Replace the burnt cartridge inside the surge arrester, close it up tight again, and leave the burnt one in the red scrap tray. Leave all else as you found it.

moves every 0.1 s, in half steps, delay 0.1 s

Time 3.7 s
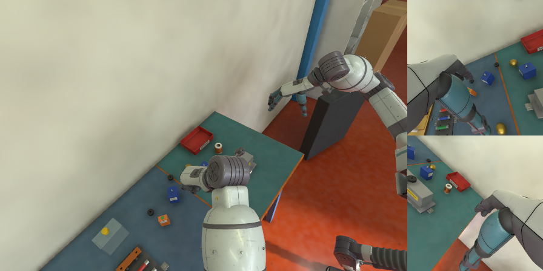C548 R580677438500600501409500542119t521486652i534630654m509630655e690683471 L483677343500600500590500457083t522514652i522374654m508445596e515672227

Ri500499500m500499500 Lt500499500i500501500m500500498
R490502493500504500500t500504501i500496501m500496500 L494504488t500496501i500504500
R479506481500512500500t500507501i500493501m500492500 L488510470t500493501i500507500
R461514465500520500500t500510501i500491501m500490500 L476518446t499491501i499506499
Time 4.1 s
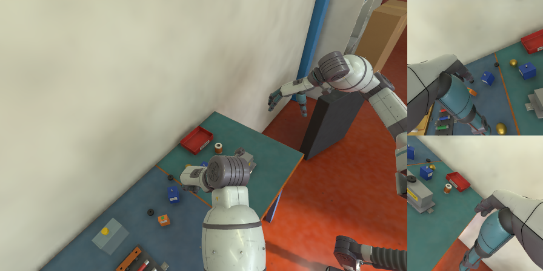C548 R579677437500600501410500544119t521489653i534627654m509628654e686684472 L483678341500600500590500457077t522511652i522381656m508446593e516673224

R442518450500528500500t500510500i500490500m500489500e399504503 L465526425t499490501i499506499
R430520441500536500500t500510500i500490500m500490500e386480500 L459530415t500490500i500507499
R423522433501540498500t500510500i500490500m500489500e375458495 L460528414t500489500i500509500
R423524430501540498500t500511500i500489500m500489500e379446490 L470524431t500490500i500504500
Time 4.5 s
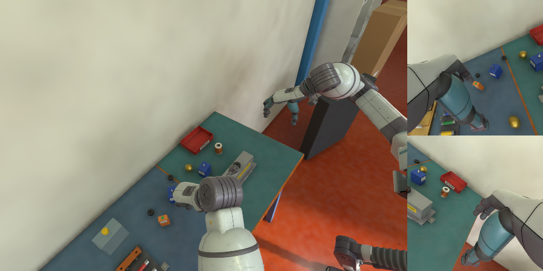C548 R567681427500600500422500563093t522502653i534614655m509614654e663682471 L476683326500600500590500457060t521498653i522390655m508446593e521677210

R424524431500540500500t500511500i500489500m500489500e379440480 L478516450t500496500i500504500
R424524434500540500500t500512500i500489500m500489500e387426473 L488508476t500496500
R423526436500540500500t500511500i500490500m500489500e393408465 L495504491t500501500i500500499
R422524435502540501500t500510500i500489500m500489500e397396456 Lt501485500i501514500m500500498e500500500
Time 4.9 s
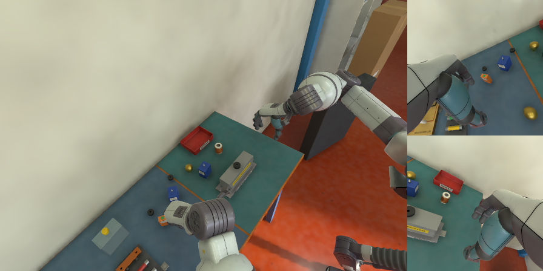C548 R551686413501600500443501582065t522515653i534600655m509600655e639666466 L472686317500600500590500457050t521491653i522395655m508446593e524678204

R423524433502542501500t500509500i500490500m500490500e396402445 Lt500499500i500501500m500500501e500500500
R423524433500542500500t500508500i500494500m500495500e396410438 Lt500500499m500500501
R424524434500540500500t500502500i500496500m500497500e397422428 Lm500500501
R429524438499538502500t500502500e405440427 Lt500502500
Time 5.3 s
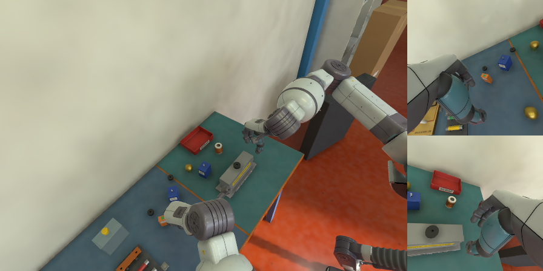C548 R534691399501600500471500596043t522526653i534589655m509590655e617647453 L471686317500600500590500457046t522488653i522397655m508446593e524678204

R436522443500534503500t500503499i500496499m500497499e415456430
R449516455502526501500t500499500i500500499m501500500e435458437
R465510470500518500500t500501500i500501500e461456452
R482504484499510502500m500501500e482472474
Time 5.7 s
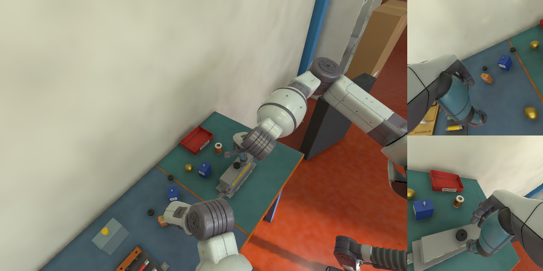C548 R522695389501600501493499600040t522527653i534587654m509588654e603638440 L471686317500600500590500457048t522489653i522396655m508446593e524678204

Re495490491
L502500501
R499500502
R500500500500500500500i500499500
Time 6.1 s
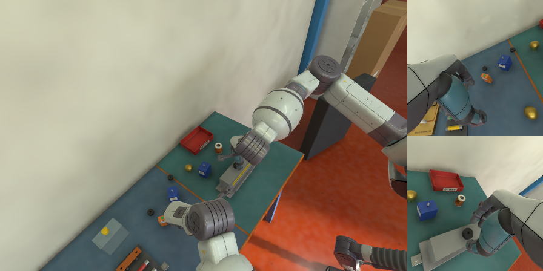C548 R520695387500600500496500600041t522527653i534588655m509589654e602636439 L472686317500600500590500457048t522489653i522396655m508446593e524678204

R499510502e502488497
R495526506t501513498i499493499m500494499e504482495
R494536508t500502500i500498500m500499500e506472492
R495538506t500505500i500497500m500498500e503474490
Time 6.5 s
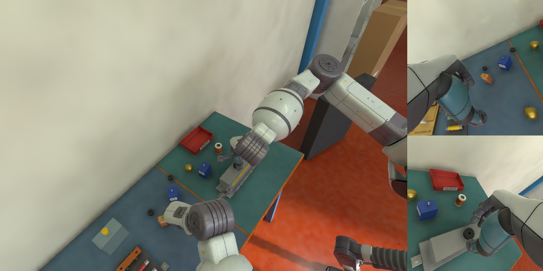C548 R520699388500600500496500600032t522533652i533585654m509586654e603633438 L472686317500600500590500457048t522489653i522396655m508446593e524678204

R499532502t499496501i500502501e499486492
R500526500i500501500e498500499
R502518501m500500501e497506500
Re500500500
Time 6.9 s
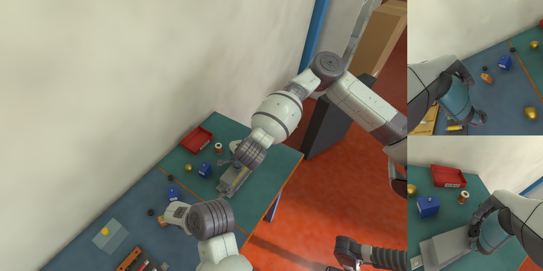C548 R519705389500600500496500600034t521531653i533585655m509586654e603631437 L472686317500600500590500457048t522489653i522396655m508446593e524678204

R500508500
Rt499499500i500501500
hold
Rt500504500i500497500m500496500
Rt500507500i500493500m500493500
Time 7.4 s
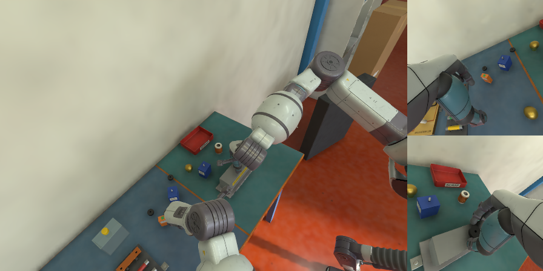C548 R519705389500600500496500600034t522531653i533585654m509585654e603631437 L472686317500600500590500457048t522489653i522396655m508446593e524678204

R500506500500498500500t500511500i500490500m500489500
Rt501513497i499495499m500495498
R500506500500496500500t503529490i498489496m499488494
R501506498501496498500t505545479i497481492m499480490
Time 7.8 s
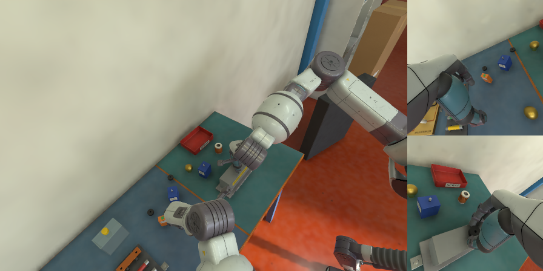C548 R519705389500600500495500600023t522536653i533579654m509580654e603631437 L472686317500600500590500457048t522489653i522396655m508446593e524678204

R500504500501490498500t505546478i497479492m499478490
R502502501501482498500t505546478i497477491m499476489
R502500501500474500500
R500500503500468500500
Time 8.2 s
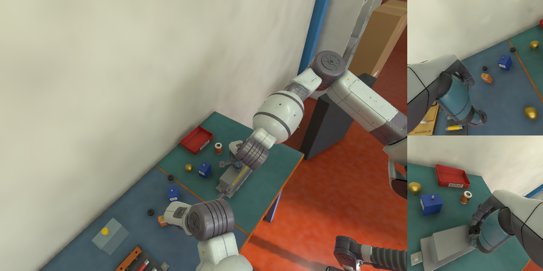C548 R519705388500600500485500599020t523539652i533579654m510580654e605631438 L472686317500600500590500457048t522489653i522396655m508446593e524678204

R500498503500464500500
R502498501500460500500
R502498501499450502500
R502498501499440502500e554510542
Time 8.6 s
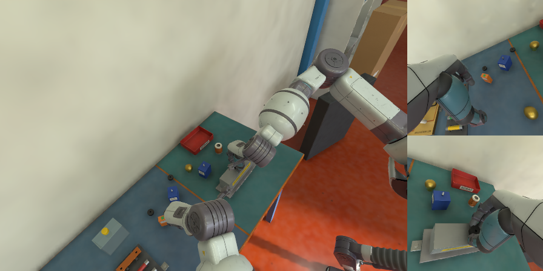C548 R519705388501600500460500591020t523539653i533578654m510580654e612632444 L471686317500600500590500457048t522489653i522396655m508446593e524678204

R500498503499426502500t504542481i497480493m497477490
R500498503499412502500t504545478i497478492m497476489e578524555
R502496501499404502500
R502496501499404502500t504546477
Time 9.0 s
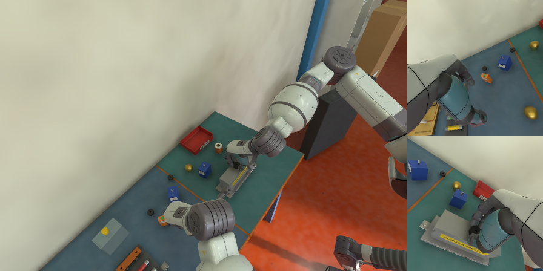C548 R520705388501600501417500556020t523539653i533578654m507579654e626637454 L472686317500600500590500457048t522489653i522396655m508446593e524678204

R500496503498408503500
R500496503496414502500e553540533
R499496502497422500500
R499496502499432502500
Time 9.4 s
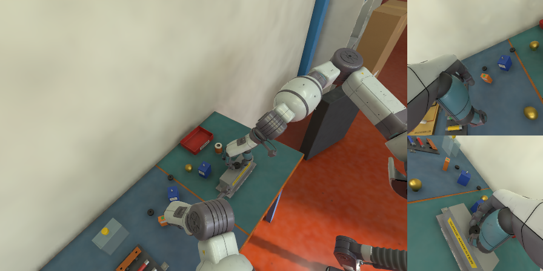C548 R520705389501600501400501495019t523539652i533578654m507579654e636645461 L472686317500600500590500457048t522489653i522396655m508446593e524678204

R499496502498448503500
R497496500497472500500
R497496500497490500500
hold
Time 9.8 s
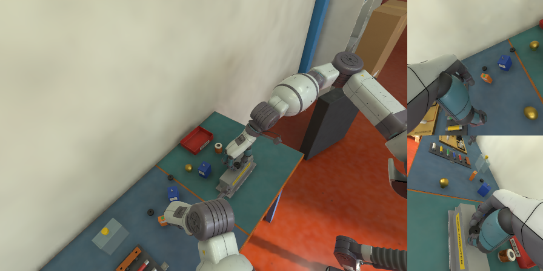C548 R520705389500600500406500465019t522539653i533578654m507579654e638649463 L472686317500600500590500457048t522489653i522396655m508446593e524678204

hold
R488496503t501529489i498486495m500485494e494490495
R478496506500502500500t500505499i500498499m500497499
R467496510500504500500t500501500i500501500m500501500
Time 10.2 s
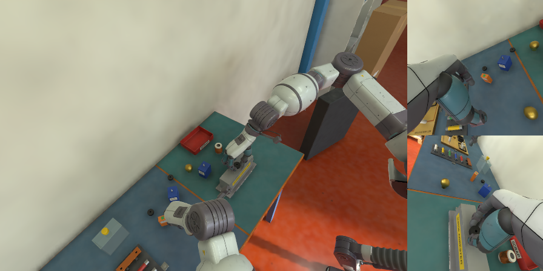C548 R520705389500600500406500465021t523537653i533577654m507578654e637648463 L472686317500600500590500457048t522489653i522396655m508446593e524678204

R459498514500506500500t499502499i500502500m500503500
R455500509500506500500i500503501m500504501
R458500498500506500500t500509498i500503500m500503500
R467500484500508500500t504509498i500505500m500505500
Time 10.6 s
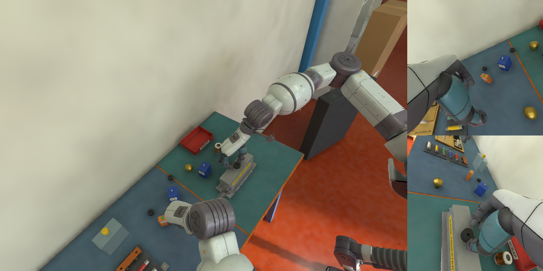C548 R513705392501600500405501468032t518527654i533579654m507580654e632648461 L472686318500600500590500457048t522489653i522396655m508446593e524678204

R475498473500508500500t506504498i500507500m501507500
R488498466500508503500t508502500m501505501
R501498463500508503500t509499501i500503501m501502501
R516500469500508500500t509495502e495486494
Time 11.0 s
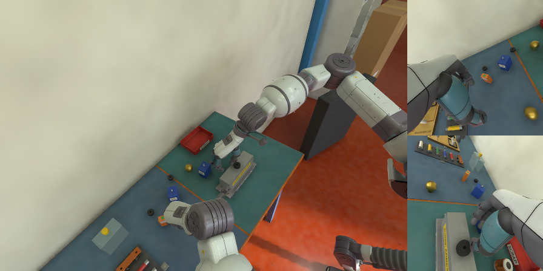C548 R508705387500600500404500473029t518537651i533586654m508586654e627646458 L471686317500600500590500457048t522489653i522396655m508446593e524678204

R524500478500508500500t507492502m501500500e506488499
R532502492500508500500t503490502e516492505
R534502506500508500500t500489502e524494508
R529500518498508499500t497489502
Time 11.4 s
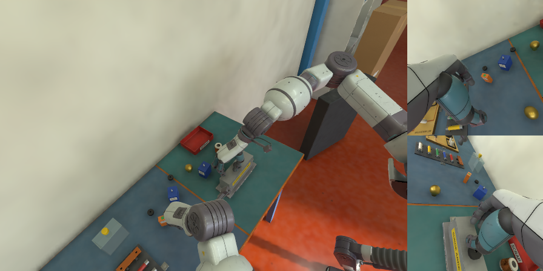C548 R513704383500600500403500478032t528535652i533586655m509586655e630644459 L471686317500600500590500457048t522489653i522396655m508446593e524678204

R522500527498506499500t495491502
R509500535500506500500t494494501
R496500535500506500500t493497500
R484502531500508500500t493500499
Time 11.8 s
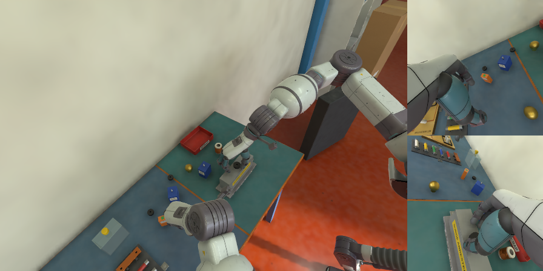C548 R517704388500600500402500482043t526523655i533586655m509587655e635645461 L472686317500600500590500457048t522489653i522396655m508446593e524678204

R474500523500508500500t493504499
R469500511501506498500t495507499
R467500497500506500500t497509499
R469500484500506500500t501511499e469488484
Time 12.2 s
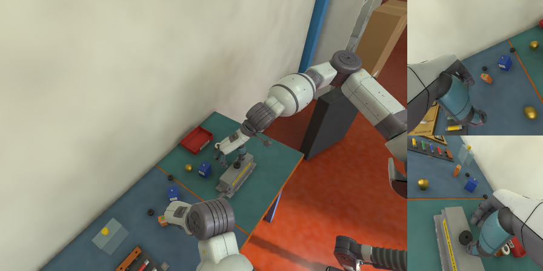C548 R512704392501600500401500487045t516521654i533586655m509587655e632645460 L472686318500600500590500457048t522489653i522396655m508446593e524678204

R478498476500508500500t505512499
R490496467500508500500t508511499
R505498464500508500500t511507500
R519500469502508501500t512500501
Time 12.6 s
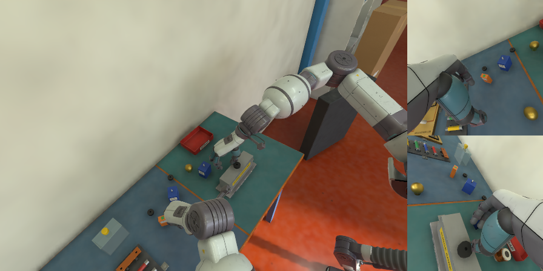C548 R508704388500600500400500491029t514537651i533586655m509587655e627643457 L471686318500600500590500457048t522489653i522396655m508446593e524678204

R529502479500508500500t510494502
R532502494500508500500t506491502
R531502509500508500500t502489502
R527500521500508500500t498488502
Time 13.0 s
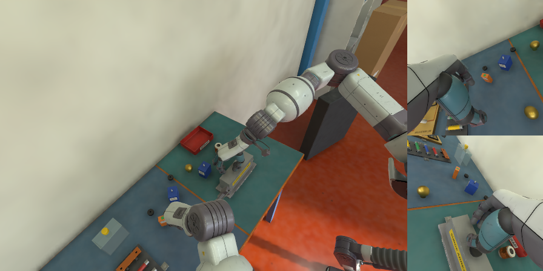C548 R513704385500600500400500496028t528538652i533586655m509587655e630642458 L471686317500600500590500457048t522489653i522396655m508446593e524678204

R520500530498508499500t495489502e527500511
R506500535500508500500t492491501e519500507
R492500537500506500500t491496500e510498503
R480502530500506500500t491501499
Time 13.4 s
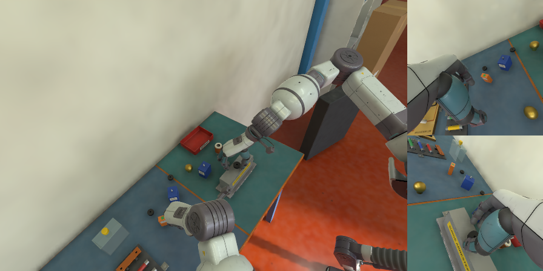C548 R516704390500600500400500502044t527523654i533586655m509587655e634642460 L472686317500600500590500457048t522489653i522396655m508446593e524678204

R471500521500506500500t493505499
R468500506500506500500t496509499
R466500494500508500500t499511499
R473500482500508500500t503512499
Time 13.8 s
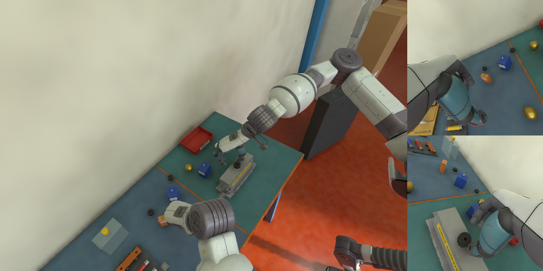C548 R511704394500600500400500506045t514521653i533586655m509587655e631642458 L472686318500600500590500457048t522489653i522396655m508446593e524678204

R482498471500508500500t507511500
R497498465500508500500t511508500
R508500463500508500500t512502501
R522500471500508500500t511496502
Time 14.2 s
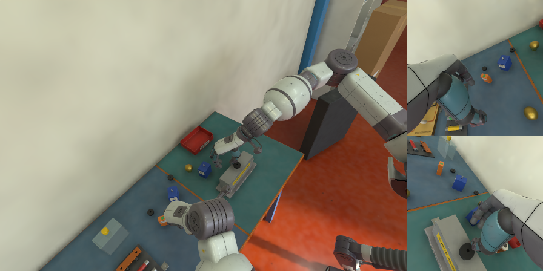C548 R508704389500600500401500510026t517540651i533586655m509587655e626641456 L471686317500600500590500457048t522489653i522396655m508446593e524678204

R529500485500508500500t508492502
R533500500500508500500t504490502
R532500514500508500500t500488502e525494510
R526502525500508500500t496489502e527496511
